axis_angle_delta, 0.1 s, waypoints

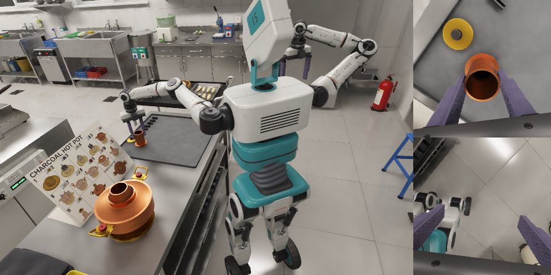R 299 -309 329, 0 0 -100, 0 -100 0, 128. L 527 551 76, 0 0 -100, 21 -98 0, 53. Base. Camera -765 481 859, 80 -21 -57, -31 -95 -8

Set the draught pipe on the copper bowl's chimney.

right position: 0.0 0.0 0.0
left position: -0.5 0.1 3.4; rotation: 0.23 -0.83 0.51 0.1; gripper: 4.3
base: 0.0 0.0 0.0
